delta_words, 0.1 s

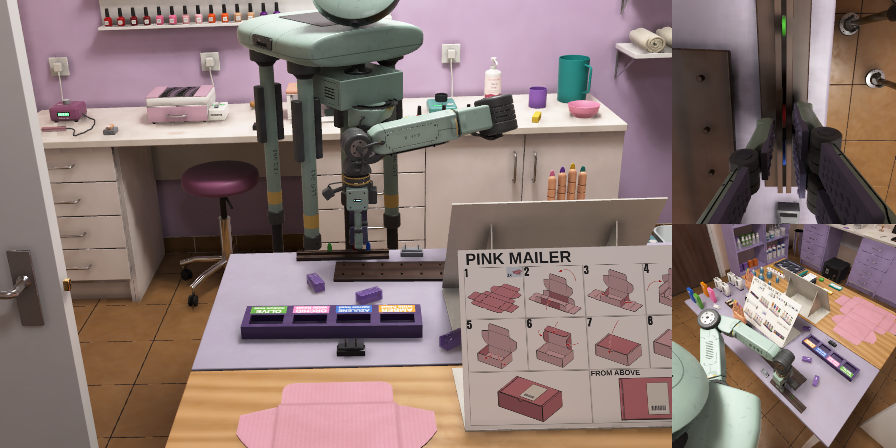R 27 784 1806, 0 100 0, 3 0 100, 14. Base. Camera 830, -1 38 93, 100 4 0

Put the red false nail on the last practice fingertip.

R right 0 close 14 B500500500
